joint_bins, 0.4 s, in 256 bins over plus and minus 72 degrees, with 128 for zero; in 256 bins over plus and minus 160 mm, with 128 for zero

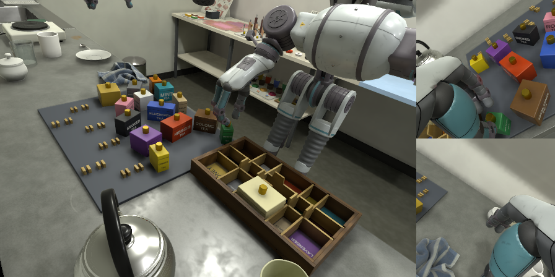R joints 19 68 12 108 66 -79 13, 591 -572 1163, 0 0 -100, 100 0 0, 119, tips 21 -14 152, 30 130 154, 6 130 155. L joints 82 44 -92 129 33 -85 88, 553 59 993, 1 1 -100, -100 0 -1, 25, tips 21 -35 153, 34 -80 155, 9 -80 155. Torso joints 554. Base. Camera 1029 478 1339, -57 -59 -56, -76 64 10

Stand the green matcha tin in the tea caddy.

128 128 128 128 128 128 128 255 128 128 128 128 128 128 128 128 128 126 128 127 127 126 129 127 23 128 125 128 128 133 128 128 132 128 128 128 128 128
